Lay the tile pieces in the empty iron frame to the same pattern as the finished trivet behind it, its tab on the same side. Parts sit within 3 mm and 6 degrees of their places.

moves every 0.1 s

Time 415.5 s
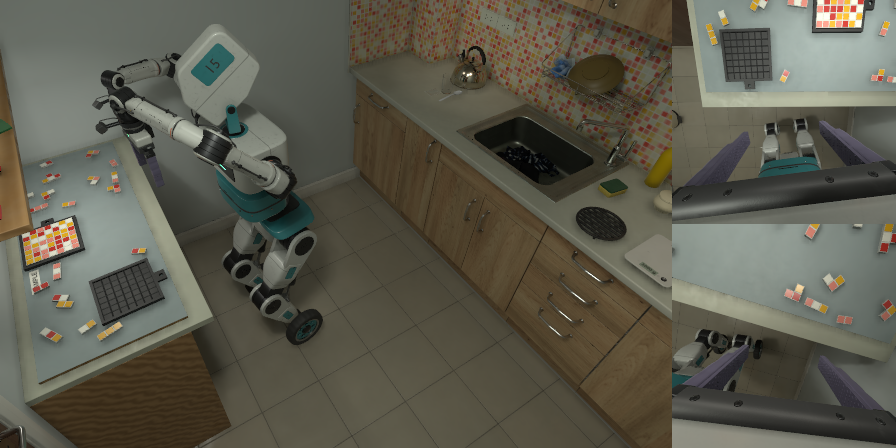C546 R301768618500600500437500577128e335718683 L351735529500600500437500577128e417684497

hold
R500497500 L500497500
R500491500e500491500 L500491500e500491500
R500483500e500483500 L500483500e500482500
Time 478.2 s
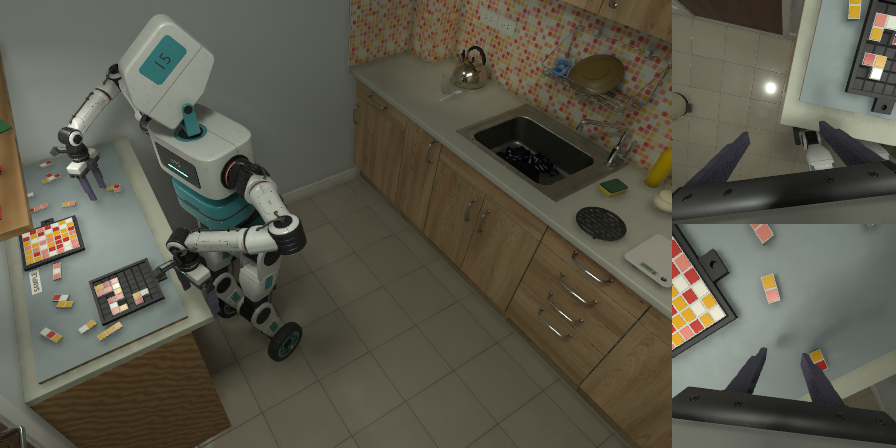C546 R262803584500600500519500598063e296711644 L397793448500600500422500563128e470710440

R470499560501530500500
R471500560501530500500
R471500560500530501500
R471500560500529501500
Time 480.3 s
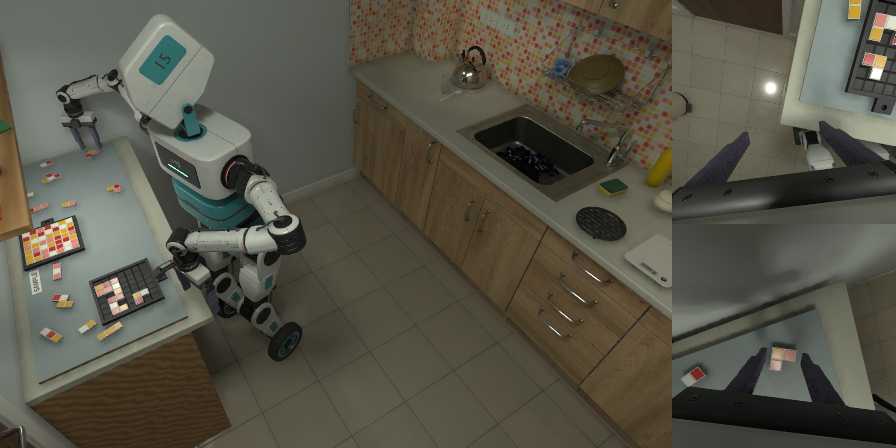C546 R225806661500600500600500506063e295715644 L397793448500600500422500563128e470710440

R501511500
R500513500
R500511500
R500506500
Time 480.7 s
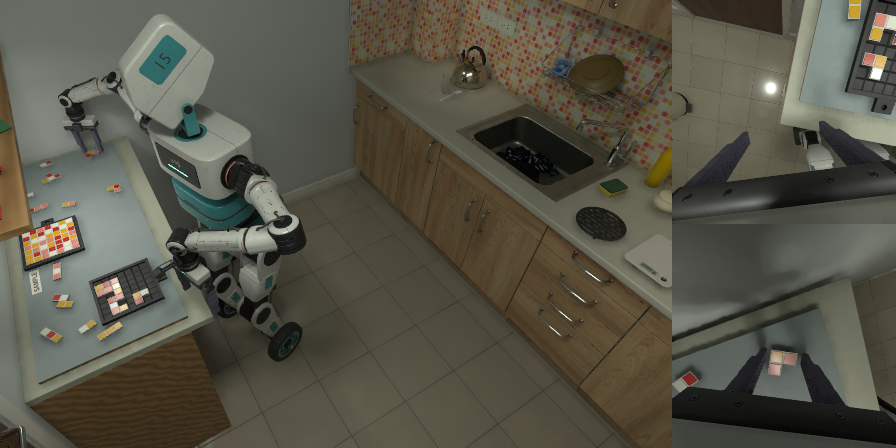C546 R225811661500600500600500506063e293717644 L397793448500600500422500563128e470710440

hold
hold
R500500500500500500476
hold
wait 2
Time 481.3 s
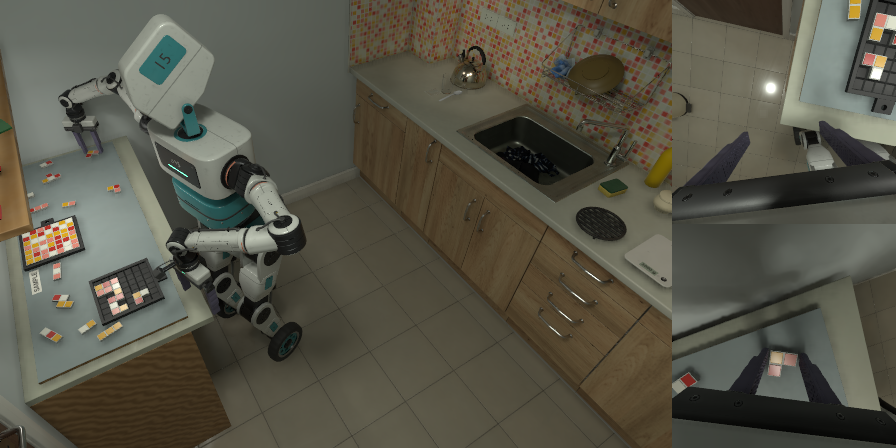C546 R225812661500600500600500506048e293717644 L397793448500600500422500563128e470710440

hold
hold
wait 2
R500493500
R501485499500499500500
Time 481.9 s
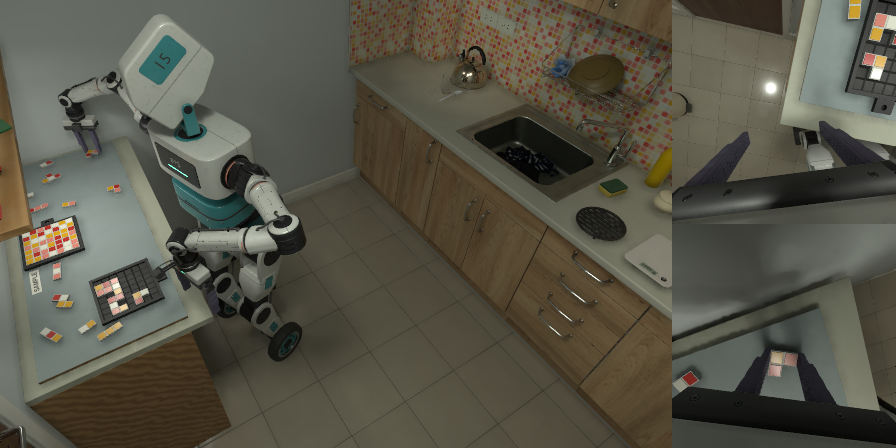C546 R225810661500600500600500506048e294717644 L397793448500600500422500563128e470710440

R504478493500495500500
R509476484500489500500
R516483470500478500500
R524491457499468499500
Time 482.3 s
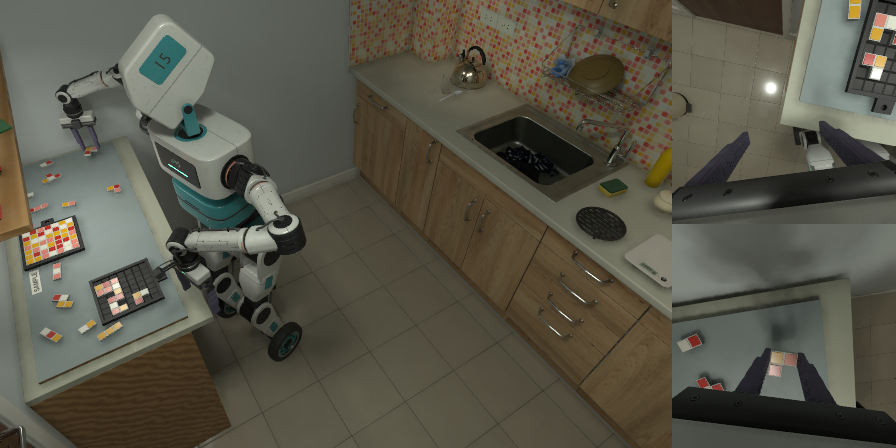C546 R230802651499600501595500530048e300710648 L397793448500600500422500563128e470710440

R528496448499462499500
R531499443499459499500
R532500441500457499500
R532500441499457499500
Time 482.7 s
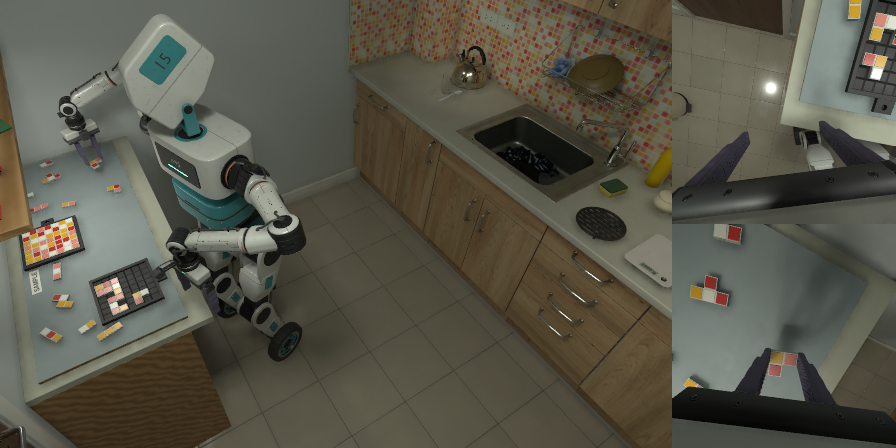C546 R243801627499600501559500580048e308704651 L397793448500600500422500563128e470710440

R532501442499457499500e503501502
R532501442499457499500e498504500
R532500441499457499500e492505497
R533500441500458499500e486508495
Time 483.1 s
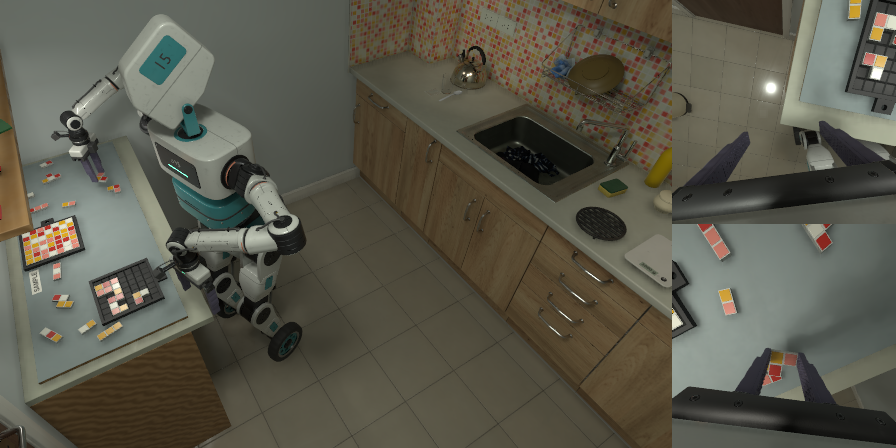C546 R255801604500600500506500600048e308705650 L397793448500600500422500563128e470710440

R532500441500458499500
R531501442499457499500
R532501443499457499500
R532500442499458500500
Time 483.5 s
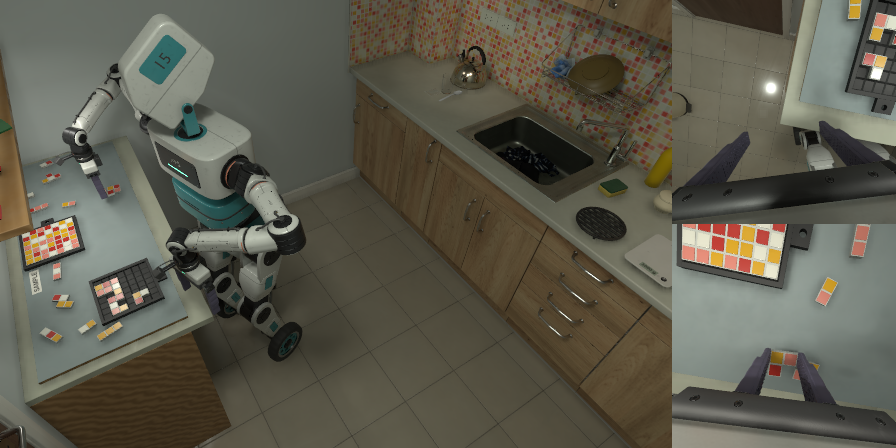C546 R271801576500600500437500578048e296711645 L397793448500600500422500563128e470710440

R532500442500458500500
R531500442500458499500
R531500442500457499500
R532500442499457499500
